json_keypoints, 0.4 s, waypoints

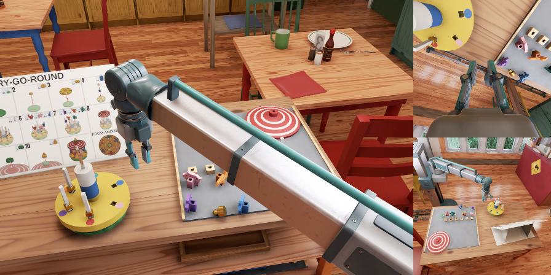R 579 -614 1040, 0 0 -100, -88 -47 0, 21. Base. Camera 526 73 1649, -13 -77 -63, -98 18 -1
{"arm": {"points": [578.3, -613.5, 1159.7, 596.7, -603.9, 1039.7, 560.7, -623.4, 1039.6]}, "base": [0.0, 0.0, 0.000]}

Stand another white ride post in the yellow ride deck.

{"arm": {"points": [418.7, -668.2, 1139.2, 428.9, -650.3, 1019.3, 408.6, -685.8, 1019.2]}, "base": [-0.2, 0.0, 0.000]}
